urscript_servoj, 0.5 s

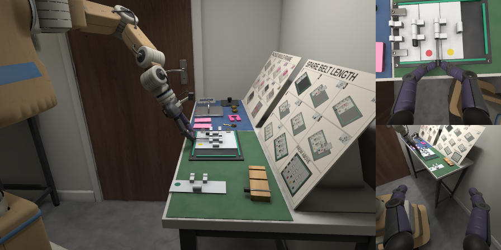R joints 33 59 -31 144 -50 -6 168, 313 -99 242, 27 85 -46, 96 -29 4, 126, tips 0 -74 146, 0 74 147. L joints 87 96 -128 121 -24 -34 -157, 304 517 27, 46 15 -88, 31 -95 0, 7, tips 0 12 145, 0 -11 146. Torso joints 570. Camera 623 -168 347, -41 84 -34, 91 42 -6
servoj([0.5782, 1.0315, -0.5492, 2.5205, -0.8772, -0.1079, 2.9362]) # right
rq_move(0) # right
set_thumb([0.000, -0.074, 0.146]) # right
set_index([0.000, 0.074, 0.147]) # right
servoj([1.5266, 1.6813, -2.2326, 2.1127, -0.4270, -0.5967, -2.7416]) # left
rq_move(242) # left
set_thumb([0.000, 0.012, 0.145]) # left
set_index([0.000, -0.011, 0.146]) # left
set_torso([0.570])

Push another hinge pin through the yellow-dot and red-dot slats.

servoj([1.5255, 1.6694, -2.2306, 2.1002, -0.4162, -0.5941, -2.7419]) # left
rq_move(255) # left
set_thumb([0.000, 0.003, 0.142]) # left
set_index([0.000, 0.002, 0.140]) # left
